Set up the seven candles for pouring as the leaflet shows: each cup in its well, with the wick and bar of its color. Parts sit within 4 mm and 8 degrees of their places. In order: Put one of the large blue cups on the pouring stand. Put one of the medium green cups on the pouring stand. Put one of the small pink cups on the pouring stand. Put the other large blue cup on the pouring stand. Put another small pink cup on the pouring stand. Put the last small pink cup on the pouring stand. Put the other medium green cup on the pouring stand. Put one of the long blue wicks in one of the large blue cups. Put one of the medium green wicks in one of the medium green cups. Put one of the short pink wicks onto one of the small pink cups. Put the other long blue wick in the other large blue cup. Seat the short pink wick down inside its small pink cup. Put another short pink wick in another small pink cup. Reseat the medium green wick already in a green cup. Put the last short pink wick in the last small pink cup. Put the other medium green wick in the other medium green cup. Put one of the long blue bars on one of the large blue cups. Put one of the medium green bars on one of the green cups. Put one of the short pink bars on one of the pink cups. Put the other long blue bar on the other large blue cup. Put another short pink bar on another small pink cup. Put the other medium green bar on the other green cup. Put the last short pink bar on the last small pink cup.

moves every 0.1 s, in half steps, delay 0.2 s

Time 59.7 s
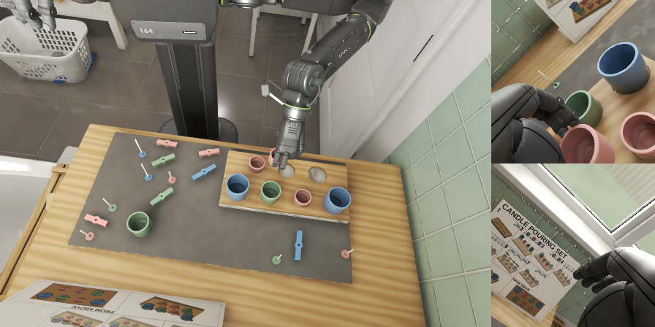C561 R449555331495599490479489403081t513490603i518589604m503590605r489590602l476588586e400534407 L530657339499600500515500599036t512487605i521438605m505439605r492465547l482465542e580601421

hold
hold
hold
hold
hold
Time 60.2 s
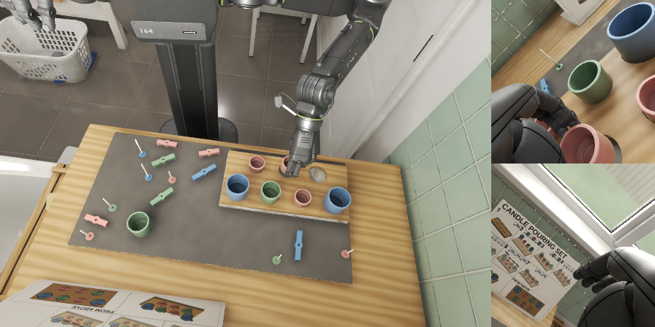C561 R449555331495599490479489403081t513490603i518589604m503590605r489590602l476588586e400534407 L537663338500600500515500599036t513487604i520438605m505439605r491464547l482465542e580604423

hold
L496496501t502467490
L494496502
hold
L496496501
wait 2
